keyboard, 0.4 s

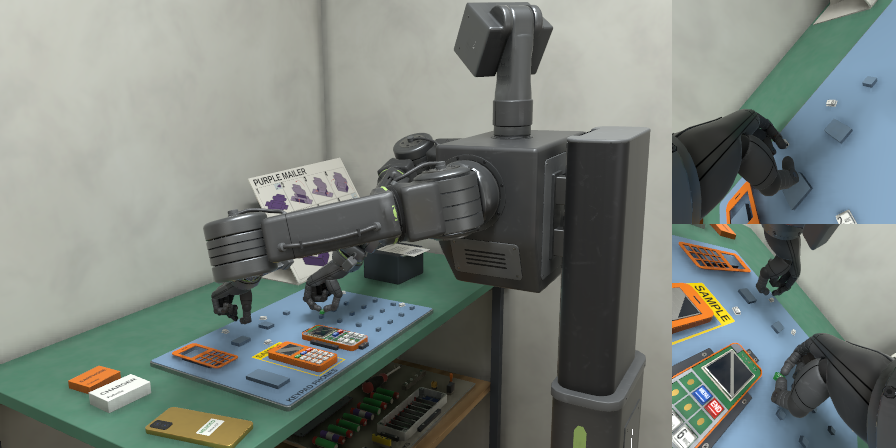R -43 502 1332, 0 100 0, -92 1 39, 0, tips 15 31 91, 16 48 92, 5 36 59, -8 35 52, -18 33 47. L -216 507 1295, 1 100 -1, 69 -1 -72, 5, tips 15 -26 91, 15 -52 92, 5 -36 62, -8 -34 55, -18 -33 50. Base. Camera 545, -1 23 97, 100 3 0

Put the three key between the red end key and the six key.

R> d10 f10 s60 e10 j1 L> a19 f17 w6 q7
